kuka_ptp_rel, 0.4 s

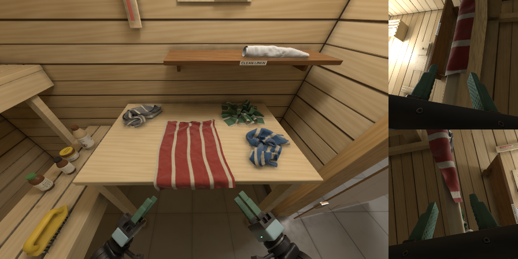R joints 0 34 -19 126 -159 -9 -97, 389 -160 787, 84 54 7, -9 2 100, 53. L joints 12 37 -31 106 -165 -42 -102, 388 155 763, 71 -60 37, 46 -1 -89, 51. Torso joints 356. Base. Head 0 42. Camera 215 0 1263, 74 0 -67, 0 -100 0

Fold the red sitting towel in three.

R: PTP_REL {A1 -0.63, A2 -3.50, A3 0.55, A4 0.44, A5 5.34, A6 1.46, A7 -7.89}
R: GRIP(50.2)
L: PTP_REL {A1 6.73, A2 -2.00, A3 -6.48, A4 -9.87, A5 1.51, A6 -12.83, A7 -7.10}
